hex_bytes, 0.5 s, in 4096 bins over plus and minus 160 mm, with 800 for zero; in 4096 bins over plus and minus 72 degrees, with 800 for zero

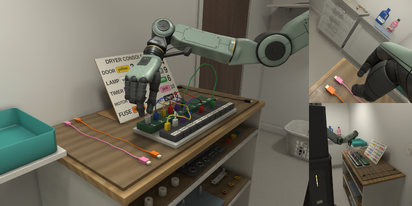R -27 259 708, -3 99 -11, -51 -11 -85, 11, tips 20 35 149, 21 77 150, 8 52 90, -13 48 80. Base. Camera 1267, 0 32 95, 100 0 0

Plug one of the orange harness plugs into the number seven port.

7E27A1BA489B8808F2E8D800800800800800800800800800800800800800800800
